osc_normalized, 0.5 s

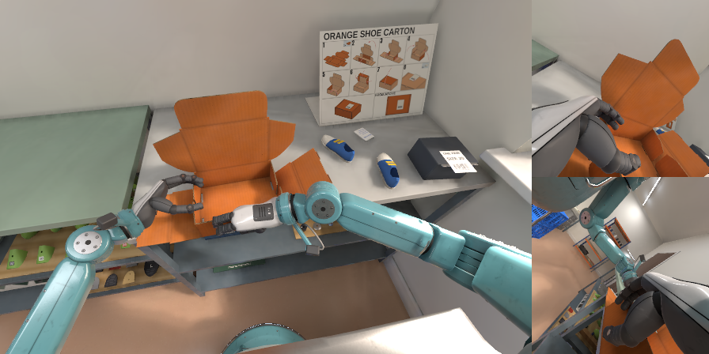R 379 26 849, 23 49 -84, -3 87 50, 41, tips 15 18 124, 21 75 125, 5 74 125. L 469 99 888, 1 -98 -19, -100 -2 5, 57, tips 15 -11 124, 21 -83 125, 4 -83 125. Base. Head -10 52. Camera 150 -13 1331, 61 -11 -79, -17 -99 0

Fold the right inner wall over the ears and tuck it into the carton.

[-0.147, -0.181, 0.058, 0.015, -0.007, -0.013, 0.13, 0.000, 0.000, 0.000, 0.000, 0.000, 0.000, 0.000, 0.000, 0.000, -0.001, -0.015, -0.064, 0.005, -0.298, 0.067, -0.25, 0.000, 0.000, 0.000, 0.000, 0.000, 0.000, 0.000, 0.000, 0.000, 0.000, 0.000, 0.000, 0.000, 0.000]
